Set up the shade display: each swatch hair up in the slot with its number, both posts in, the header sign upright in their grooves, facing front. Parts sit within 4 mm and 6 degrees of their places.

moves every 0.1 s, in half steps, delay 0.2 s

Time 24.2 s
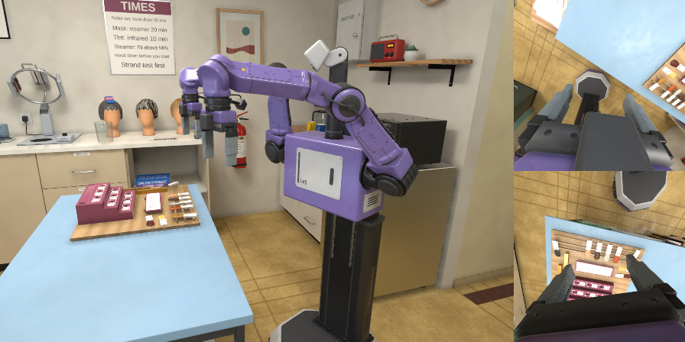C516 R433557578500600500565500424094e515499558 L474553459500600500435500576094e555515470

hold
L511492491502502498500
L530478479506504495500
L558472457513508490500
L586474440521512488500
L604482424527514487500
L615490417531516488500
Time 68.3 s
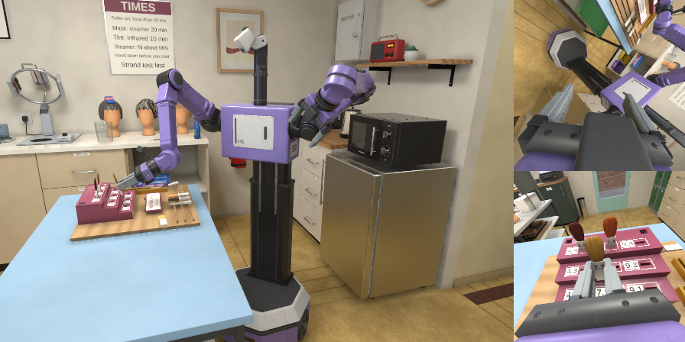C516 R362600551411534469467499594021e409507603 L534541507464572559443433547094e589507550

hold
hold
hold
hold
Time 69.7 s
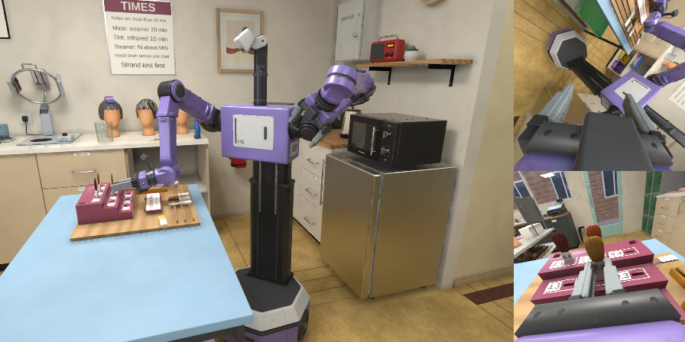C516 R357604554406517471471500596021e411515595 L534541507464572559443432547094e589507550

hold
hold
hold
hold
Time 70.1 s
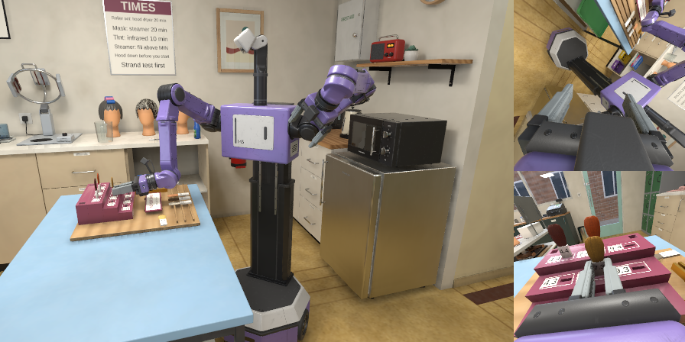C516 R357608554406517471471501596021e411518594 L534541507464572559443432547094e589507550

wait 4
R498502502500500500512
hold
hold
R500500500
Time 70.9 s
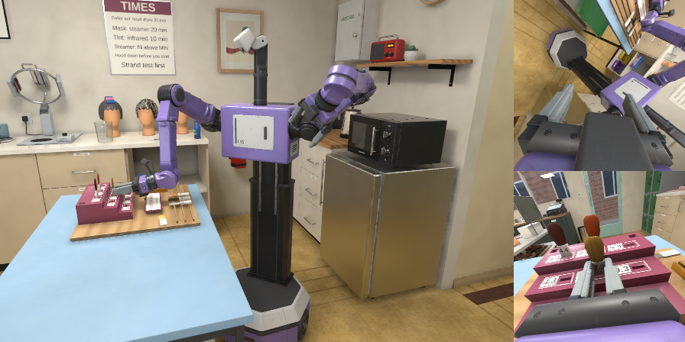C516 R357608555406517471471501596033e411518594 L534541507464572559443432547094e589507550

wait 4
R500498500
hold
hold
hold
R523492507502500498504e503488506
R546488513503500492500e506472513
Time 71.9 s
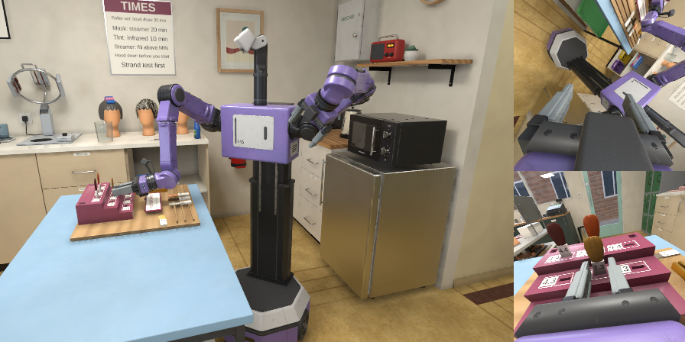C516 R357608555406517471471501596033e411518594 L534541507464572559443432547094e589507550

R563494519505500471500e492446539
R569504520508500449500e471432568
R575514522510498430500e452426594
R581522523513496422500e444432607
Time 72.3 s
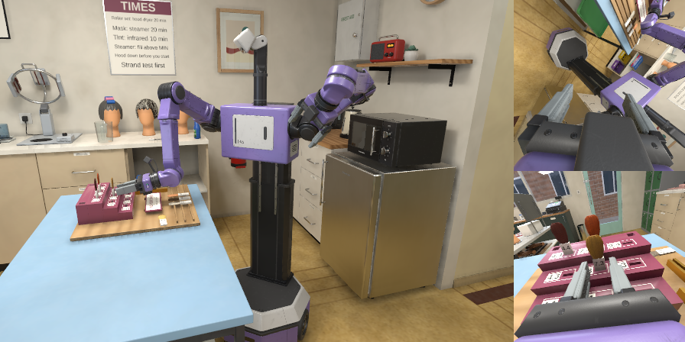C516 R363607556407524472471501596037e410512598 L534542507464572559443432547094e589507550

R589526524517494420500e442446611
R597526525521494419500e444460609
R605522524525494419500e447474601
R612518526527494418500e450488592
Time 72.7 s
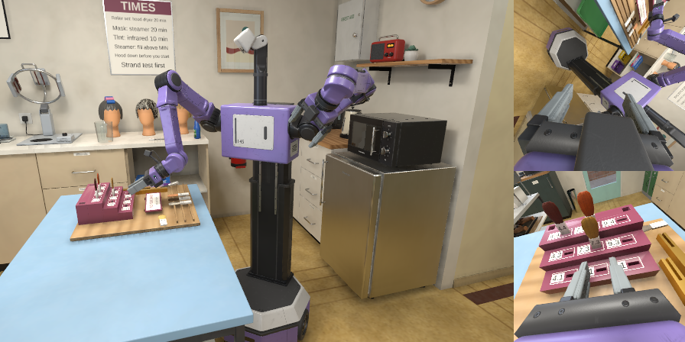C516 R375610560423559474471504596037e402503613 L534541507464572559443432547094e589507550

R618512527529494420500e451502582
R622508529531494420500e448516570
R624504530531496420500e444532561
R624498530529496418500
